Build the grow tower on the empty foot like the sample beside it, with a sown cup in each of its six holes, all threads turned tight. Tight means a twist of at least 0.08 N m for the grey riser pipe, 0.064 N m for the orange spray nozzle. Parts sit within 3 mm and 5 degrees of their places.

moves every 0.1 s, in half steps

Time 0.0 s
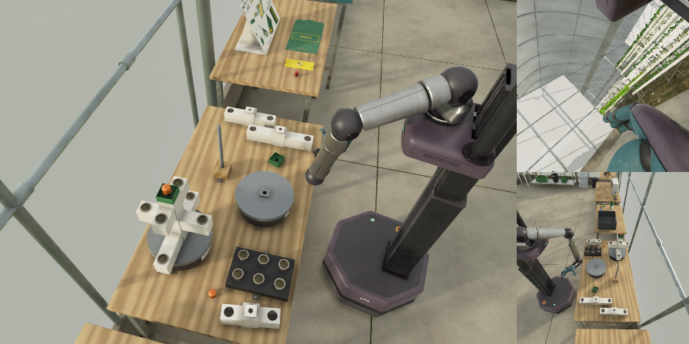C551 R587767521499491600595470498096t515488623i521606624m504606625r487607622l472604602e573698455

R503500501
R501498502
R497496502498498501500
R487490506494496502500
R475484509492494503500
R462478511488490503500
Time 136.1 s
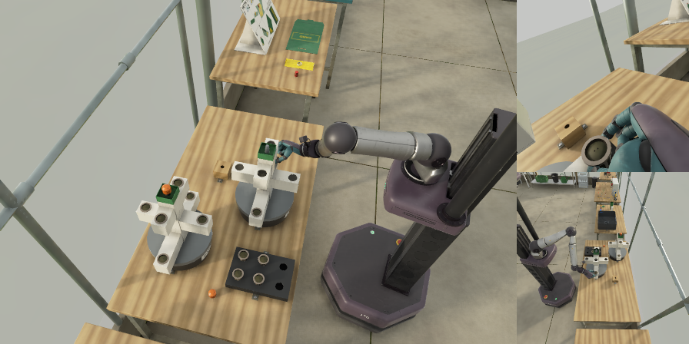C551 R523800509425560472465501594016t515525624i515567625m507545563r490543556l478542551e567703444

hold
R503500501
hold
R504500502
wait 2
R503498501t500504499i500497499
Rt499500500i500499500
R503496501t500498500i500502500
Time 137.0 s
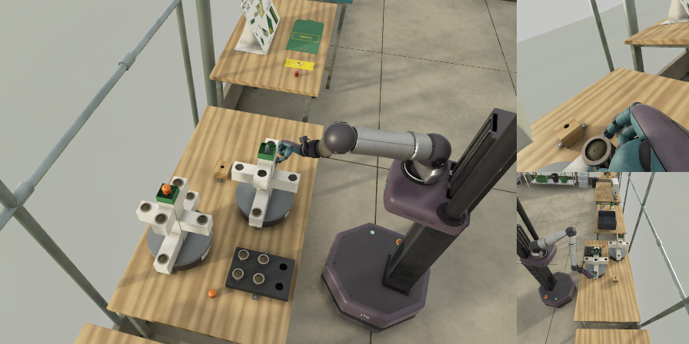C551 R523800509425560472465501594017t515524624i515568625m507545563r490543556l478542551e567703444

Rt500496500i500504500
Rt500490500i500511500m500499503r500499502l500499501
Rt500488500i500512500m500500506r500498504l501497503
Rt500491500m500499507r500499503l500499504
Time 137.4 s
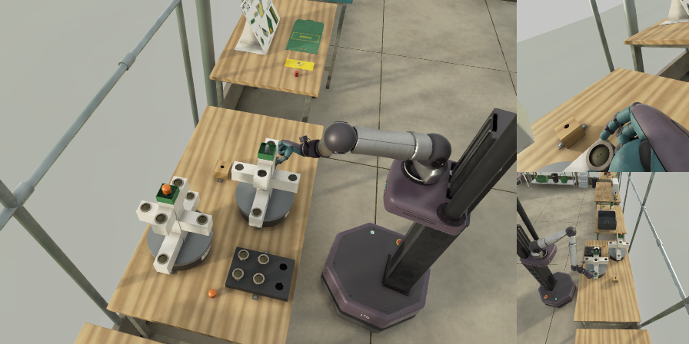C551 R523800509425560472465501594031t515515624i515578625m507544566r490541558l478540552e567702444

Rt500496500m500500506r500499506l500499503
Rm500500505l500501504
R507490503r500499505l501499504
R518472505r500500502l501499504
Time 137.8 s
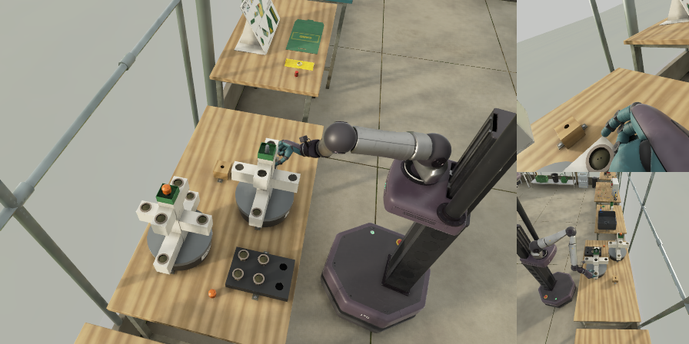C551 R523800509425560472465501594037t515511624i515582625m507544573r490540564l478540557e567702444

R531446506503500501500r500500502
R546418501e526428488
R555402482e538410474
R563392458500498500500e553394457
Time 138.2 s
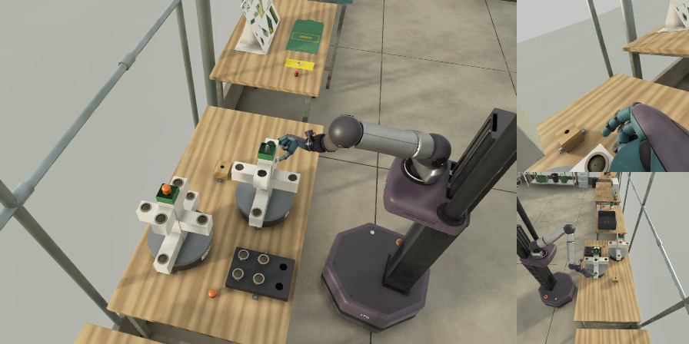C551 R528790509425561473465499594037t515511624i515582625m507544574r490540566l479539560e570693443

R563394432499496498500e568388440
R559404405501494497500
R553418385501494497500
R543436370501492497500
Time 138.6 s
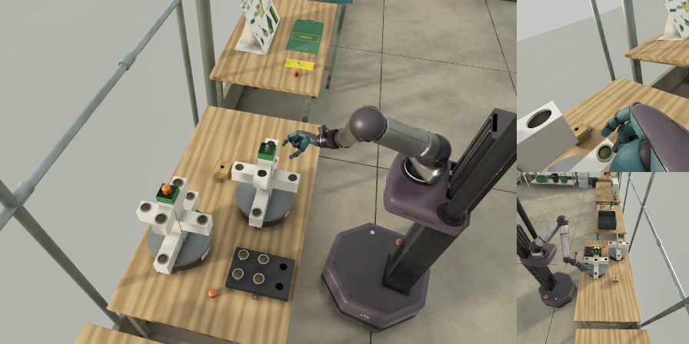C551 R537775496427562472463499593037t515511624i515582625m507544574r490540566l479539560e582676433

R535452361501492497500e603426405
R523470355501490497500e602446401
R514484349501488497500e596466400
R504500348501486497500e589484402
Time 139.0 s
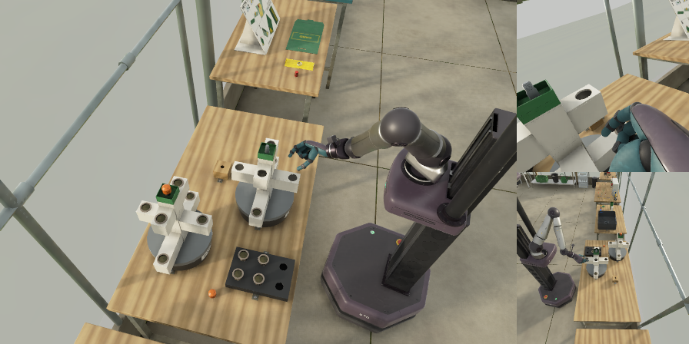C551 R541769474429563469459499591037t515511624i515582625m507544574r490540566l479539560e598666418

R495514349499484498500e576502408
R486528353500482500500e558522411
R477542357500482500500e543538416
R467554364500480500500e524554421
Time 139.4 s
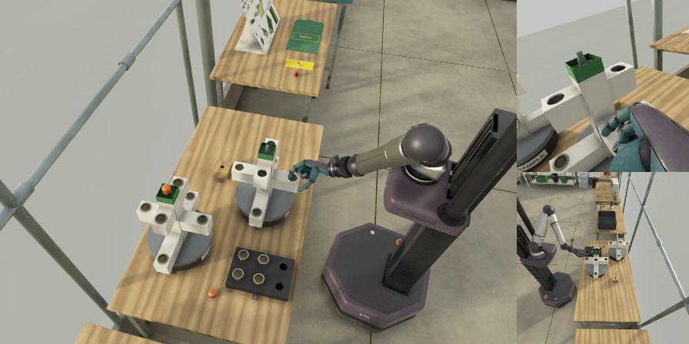C551 R540772451432563463451500587037t515511624i515582625m507544574r490540566l479539560e608668404

R459568371500480500500e507568428
R452580381500478500500e490580435
R448590390500476500500e475590445
R443598401500476500500e463598455
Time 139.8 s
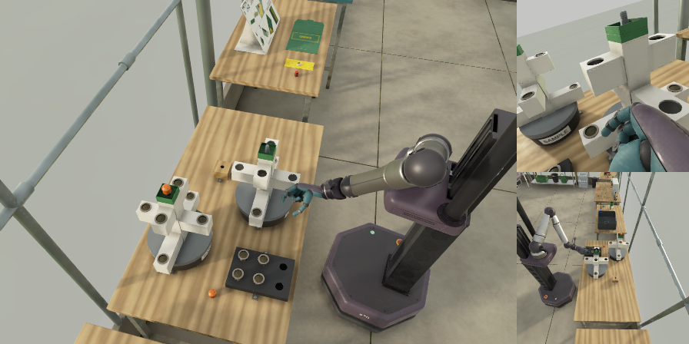C551 R533783432437564456442499581037t515511624i515582625m507544574r490540566l479539560e608679393

R440606410498476501500e455606465
R437612420498476501500e449612474
R438618428498476501500e449618481
R442620435499476498500e450618490
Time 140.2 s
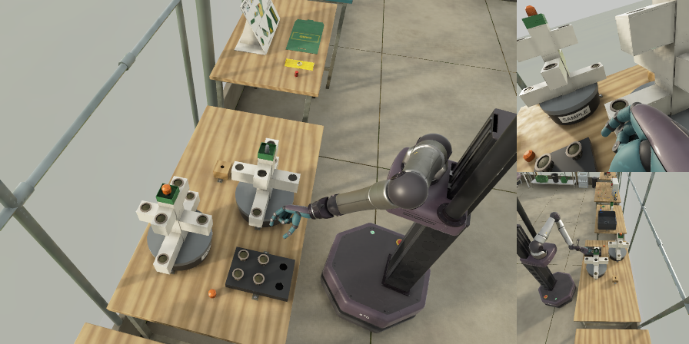C551 R523800418443563448432499573037t515511624i515582625m507544574r490540566l479539560e601696388

R449612445500478500500
R461594456500482500500
R474566469500486500500
R489538483
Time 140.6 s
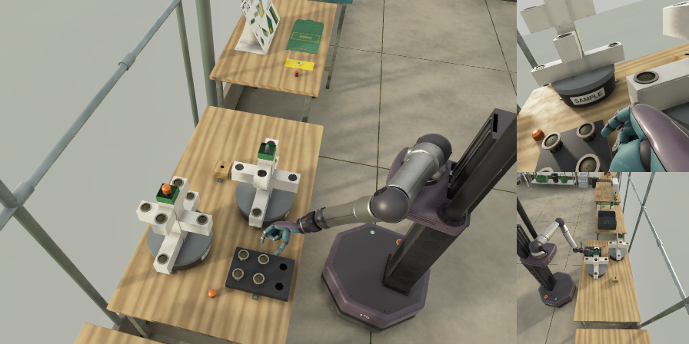C551 R516816410449563442425500566037t515511624i515582625m507544574r490540566l479539560e594711388

hold
hold
hold
hold
R497512495t500502500i500498500
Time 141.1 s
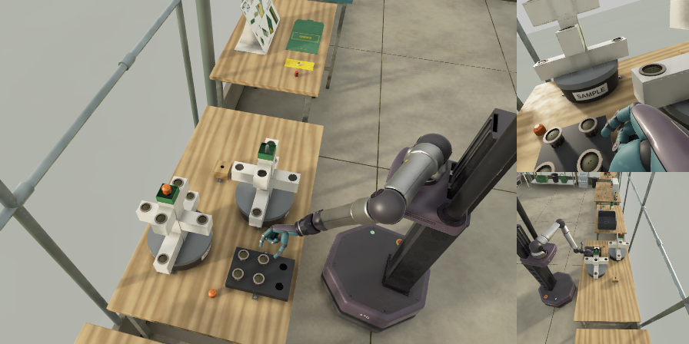C551 R516818409450563441423500564037t515511624i515582625m507544574r490540566l479539560e594713389

R492524488t500507500i500494500m500500499r500500498l500500499
R485542481t500502500i500498500m499500500r500500499l501500500
R483548478498500501500t500506500i500494500m500500499r500500499l500500499e498550497
R484548479t500501500i500498500m500500501r500500501l500500501e499550496
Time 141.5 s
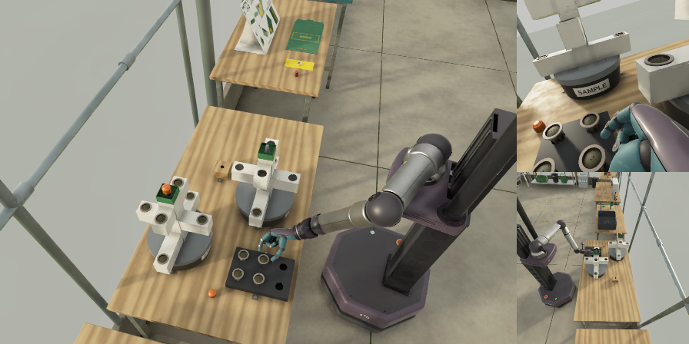C551 R514823406450563441423500564030t515516624i515577625m506544573r490540565l479539559e593718389

R489538483t500506500i500494500m500500499r500500499l500501499
R493524490t500499500i500502500m500500501r500500501l500500501
Rt500498500
Ri500504500
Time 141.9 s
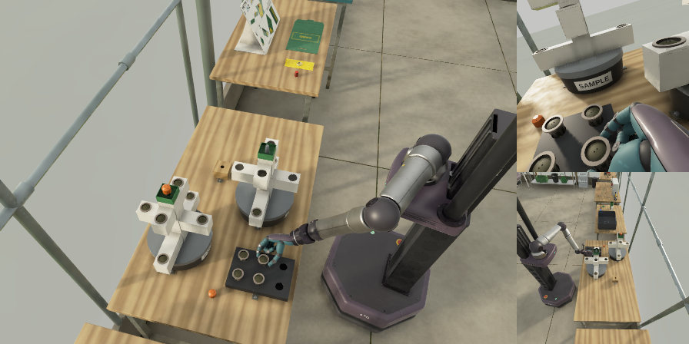C551 R512829404450563440423500564028t515517624i515576625m506544574r490540566l478539560e593723388

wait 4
R500496500
hold
hold
R502498499t500506500i500495500
hold
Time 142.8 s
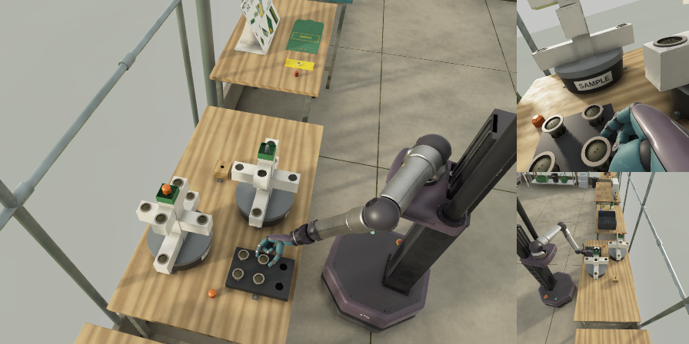C551 R512829404450563440423500564028t515517624i515577625m506544574r490540566l478539560e593723388

R502500499
Rt500504500i500496500
Rt500504500i500496500
Rt500504500i500496500
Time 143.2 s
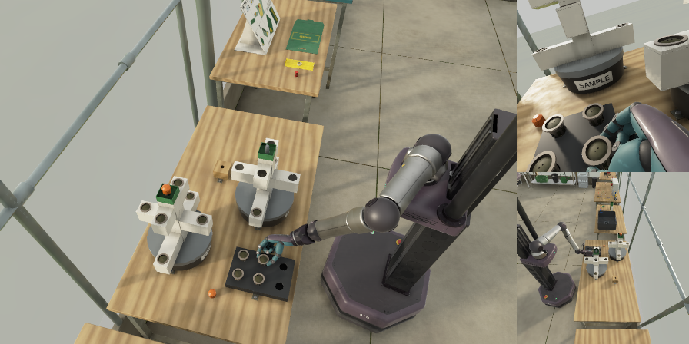C551 R512829404450563440423500564019t515523624i515571625m506544574r490540566l478539560e593723388

Rt500504500i500496500
Rt500501500i500499500
Rt500503499i500497499m500500499r500500499l501500499
Rm500500497r500500497l501500497
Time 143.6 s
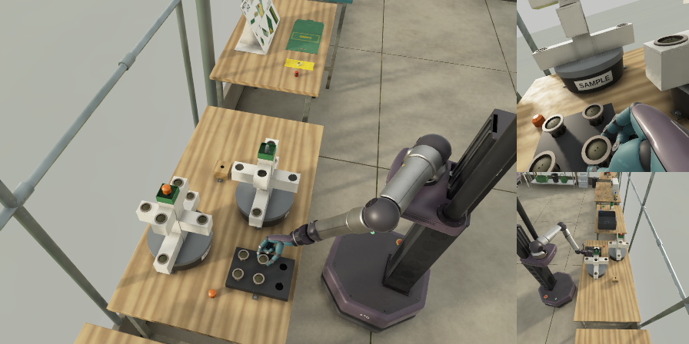C551 R512829404450563440423500564017t515525624i515570625m506544574r490540566l478539560e593723388

R503494501t500505499i500496499
R503476501m500500497r500500497l500500498
R501452502m500500497r500501498l500501498
R498424504i501496500r500501498e511432498
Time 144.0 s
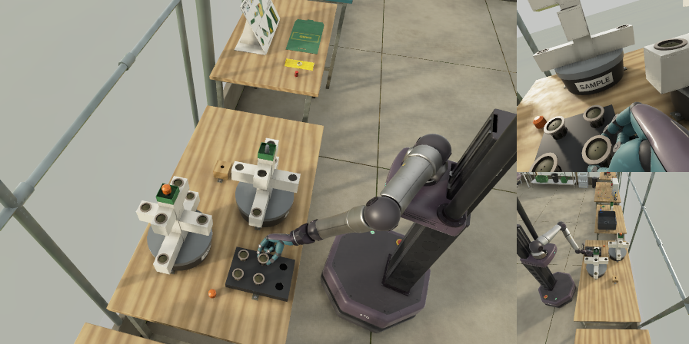C551 R512826404450563440423500564016t515526624i515569625m507544570r490540562l479539557e593721388

R494402509r500501498e509412506
R486382514500502500500e512398511
R476368518e511384524
R467362522500504500500e512380533
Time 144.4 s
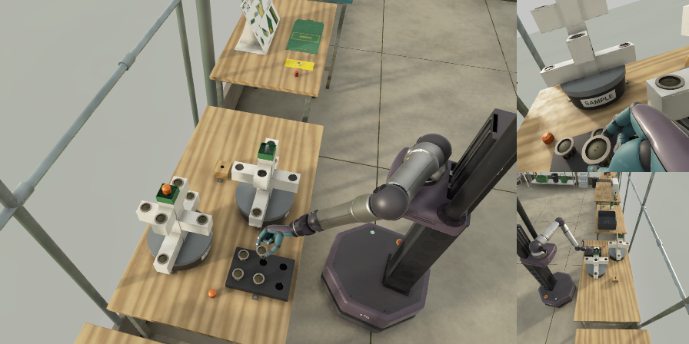C551 R510810405450563441424500565016t515526624i516569626m507544569r490541561l479540556e594706390

R459358525e512380543
R455360530500504500500e512384550
R452360532e513388559
R450364536e511394567
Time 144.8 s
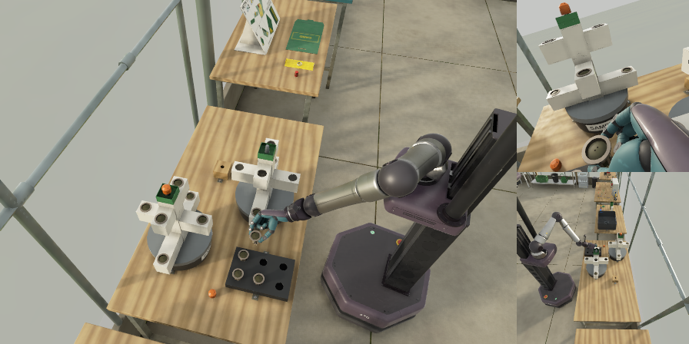C551 R503789409449563442425500566016t515526624i516569626m507544569r490541561l479540556e596688397

R448366542e509400575
R447368547498498501500
R448370556498496501500
R448374566498492501500
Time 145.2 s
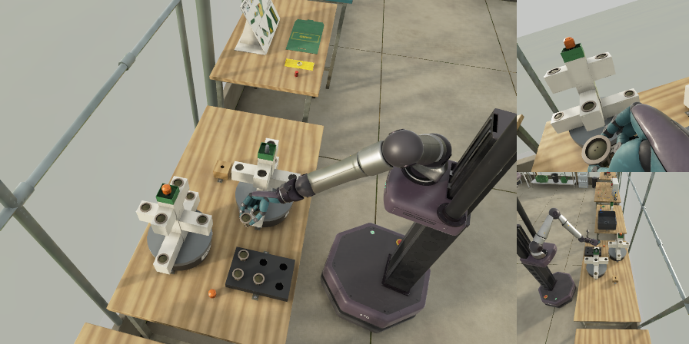C551 R494769416449563441425501566016t515526624i516569626m507544569r490541561l479540556e597672410

R447380576499490503500
R450390591499484503500e493436651
R455400605499478503500e491450663
R463418621499470503500e486468670
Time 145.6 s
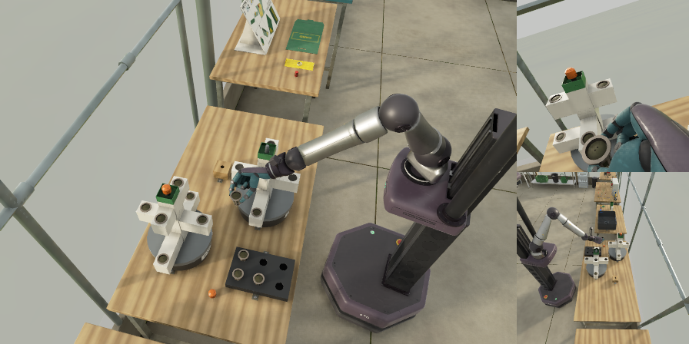C551 R486752428453562437420500560016t515526624i516569626m507544569r490541561l479540556e596661432

R469436634499464503500t501505499i500494498m500500499r500500499l500501499e481488659
R481464645498458501500i500493498m500500498l500501498
R491490648498454501500t502507499m500500497r500501498
R504518646497450499500i501493499r500501498l500500498
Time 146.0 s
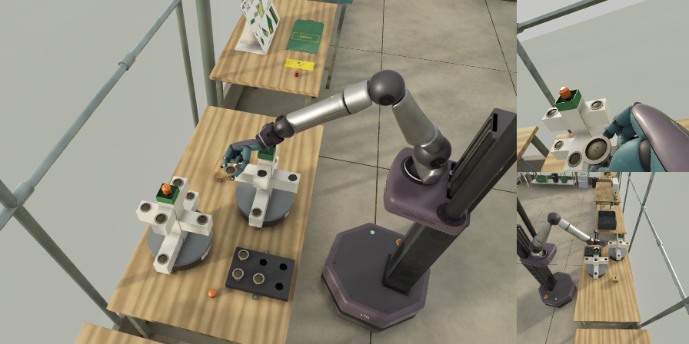C551 R481744448465561428410499543016t515526624i515569625m507544567r490541560l478541554e592661455

R512538641497448499500t501505499i501496499
R518558632497448499500t500503499l501500500
R523572624497450499500m500500501r500500501l501500501
R523586610497450499500i500496500m500500502
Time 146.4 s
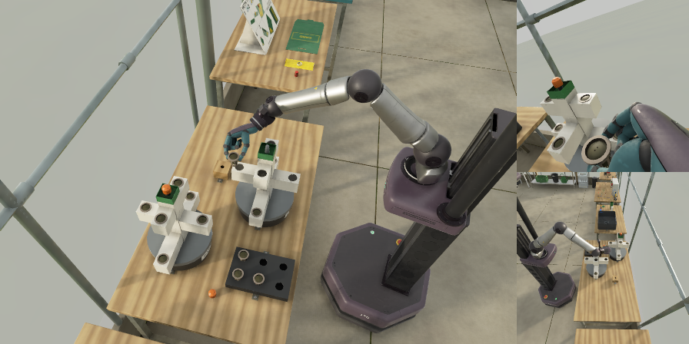C551 R483751468486560421402500517016t516525624i515569625m507544566r490542559l479541553e583674471

R520594595497452499500r500499502l500500501
R515588569498460501500
R511572545498472501500
R508544523498484501500
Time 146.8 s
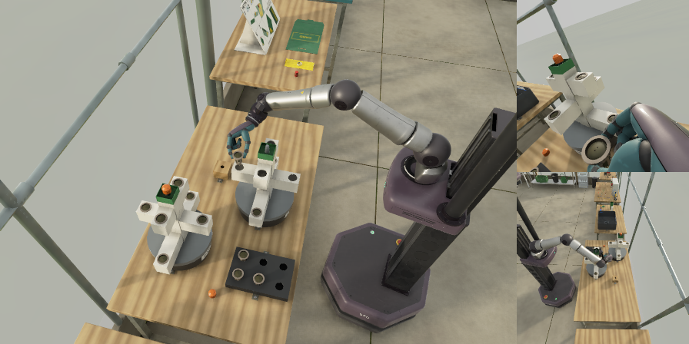C551 R486765481504559419400500495016t515525624i515569625m507544567r490541560l478541554e576693483

hold
hold
hold
hold
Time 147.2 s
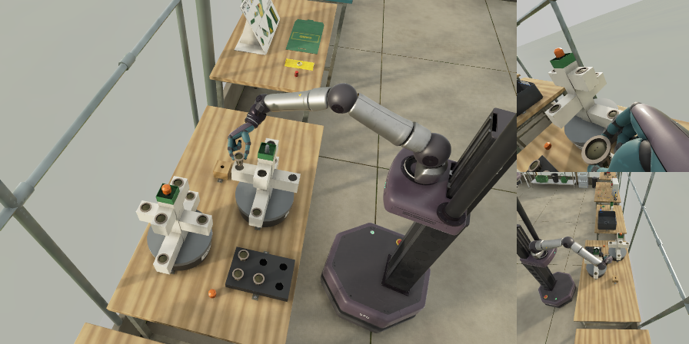C551 R487768482507559419400500491016t515525624i515569626m507544567r490541560l478541554e575697485

hold
R502518499
R502536499
R503550498
R502550499
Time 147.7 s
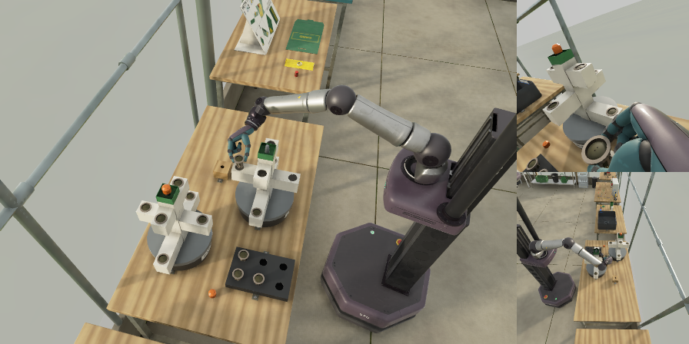C551 R487772482507559419400500491016t515525624i515569626m507544567r490541560l478541554e574700486

R504544499
R503534501
R503522501t499503500m500500501
hold
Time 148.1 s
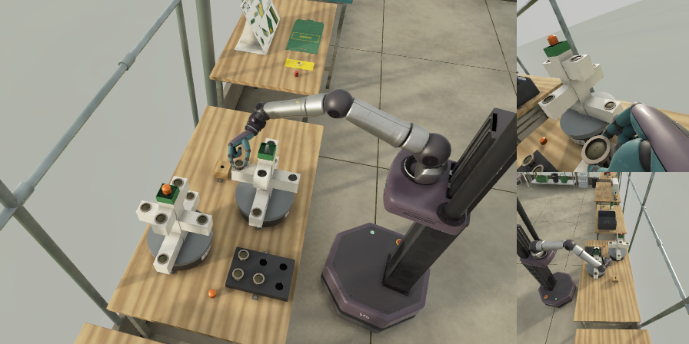C551 R487779482507559419400500491016t515525624i515569625m507544568r490541560l478541554e573704486

hold
hold
hold
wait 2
R504502499
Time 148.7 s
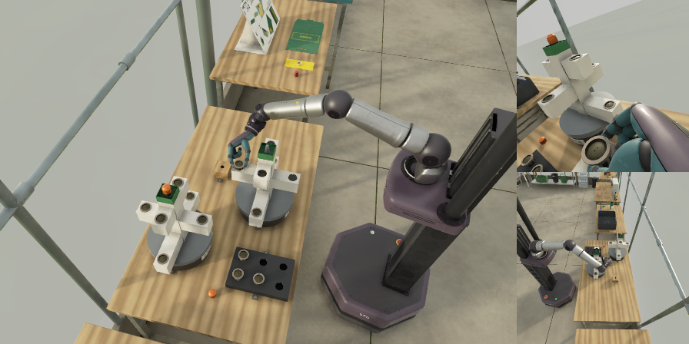C551 R487779482507559419400500492016t515525624i515569625m507544568r490541560l478541554e573705486

hold
hold
Rt499504499i501495499
Rt499505499i501494499m500500499
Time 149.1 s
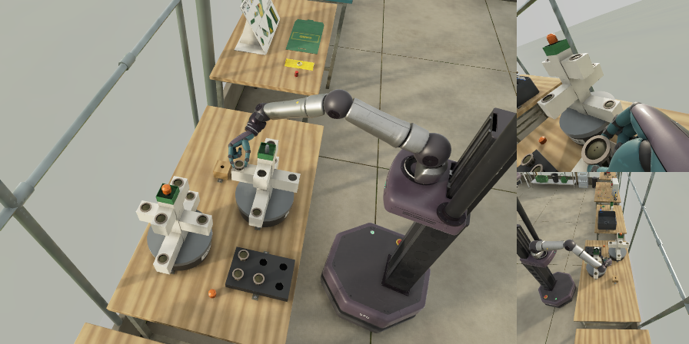C551 R487779482507559419400500492016t516526624i515569626m507544568r490541560l478541554e573705486

Ri501493498r500501499
Rt499506499m500501498r500501498l500500499
Rt499503499i500497499m500500499r500500499
R502498499t499500500i500500501m500500501r500499501l500500501
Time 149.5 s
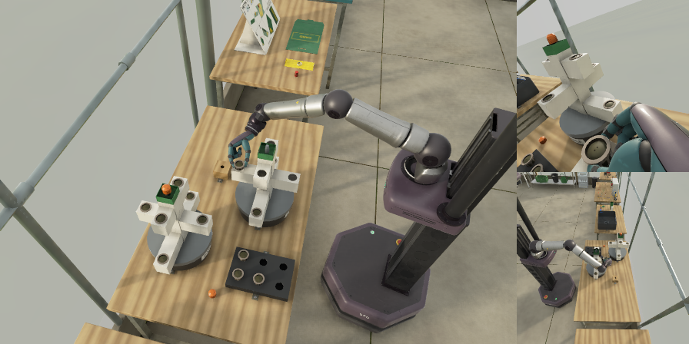C551 R487779482507559419400500492016t516526624i515569625m507544566r490542559l478541553e573705486

R503498501t500498500i500502500l500500501
Rt500495500i500504500
Rt500489500i500510500m500500502r500500502l500500501
Rt499484500i500515500m500499504l501499503
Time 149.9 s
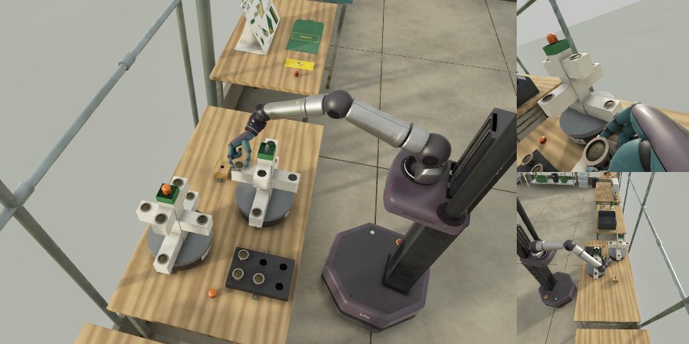C551 R487779482507559419400500492027t516518624i515576626m507544569r490541561l478541555e573705486

Rt499485499i500514499m500500505r500499503l501498503
Rt499489499i500506499r500499503l501499503
Ri500499500m500500502r500500502l500500502
Rt499501501i500496501r500500502
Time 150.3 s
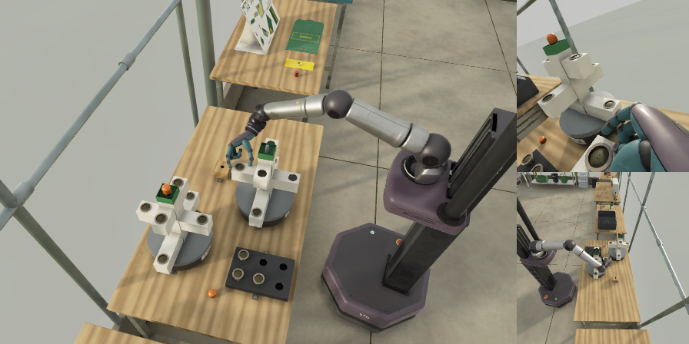C551 R487779482507559419400500492044t515505624i515584625m507544573r490540565l479539559e573705486

Rt500505501m500500501l500500501
R503496501t500506501
Rt499505500
hold
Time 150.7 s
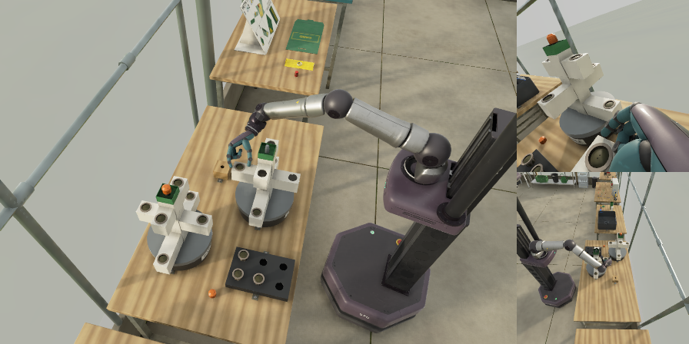C551 R487779482507559419400500492036t515512624i515582626m507544574r490540566l479539559e573705486

hold
hold
R502478511t500499500
R501454519
R499422524503508501500
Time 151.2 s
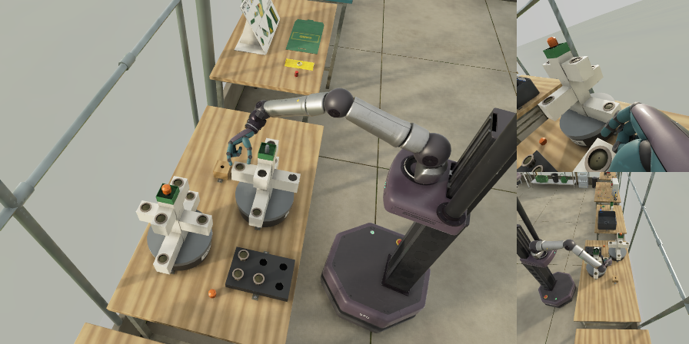C551 R487776484507559419400500492037t515511624i515582626m507544574r490540566l479539559e573704487

R498398516503516501500
R496386483503520501500
R492384445503518501500
R492396409504512499500
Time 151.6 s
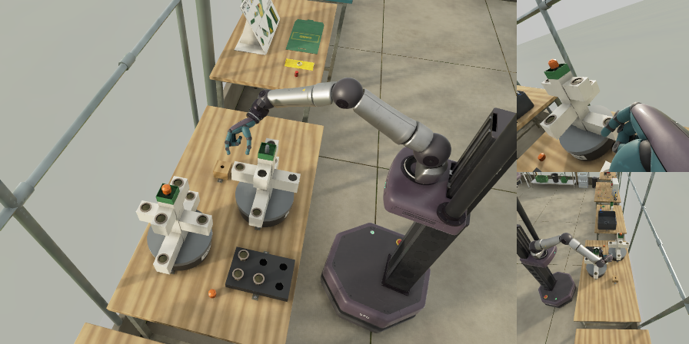C551 R485759481499560420400500501037t515511624i515582626m507544574r490540566l479539559e577690482

R493412382
R497434365504502499500
R500452356
R505472350
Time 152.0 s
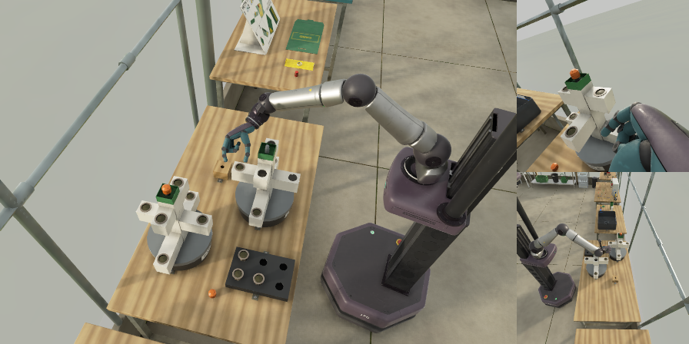C551 R484749461498562421400500503037t515511624i515582626m507544574r490540566l479539559e581676469

R513486347e525454433
R522504349503500501500
R528520351
R534538357503504501500
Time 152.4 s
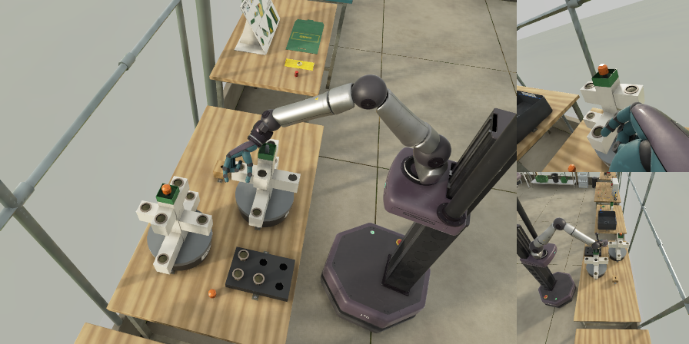C551 R487750437497562422400500503037t515511624i515582626m507544574r490540566l479539559e584670459

R540552362502508499500
R547568372502512499500
R553580381500516500500
R558594392500518500500
